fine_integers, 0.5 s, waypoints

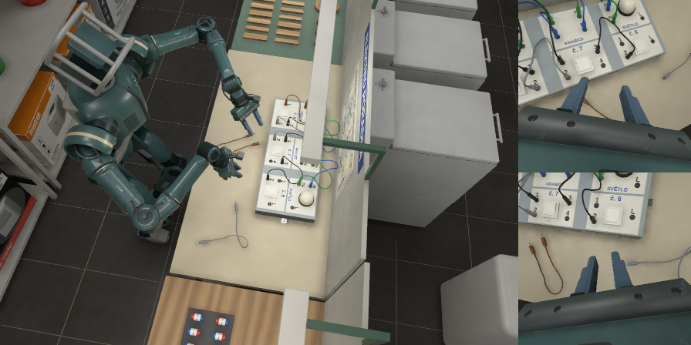R 535 -115 199, 46 18 -87, 35 -93 -1, 23. L 565 97 205, 51 -31 -80, -53 -85 0, 51. Base. Camera 697 -827 1572, -5 47 -88, 99 17 3
53503,-11534,19898,-29002,-5295,-7585,2290,56471,9671,20467,27216,-7764,8992,5132,0,0,0

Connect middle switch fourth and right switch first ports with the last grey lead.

53753,-13847,17005,-31230,3687,-2740,2290,52617,2903,19238,25677,-8937,10041,5969,8,19,1
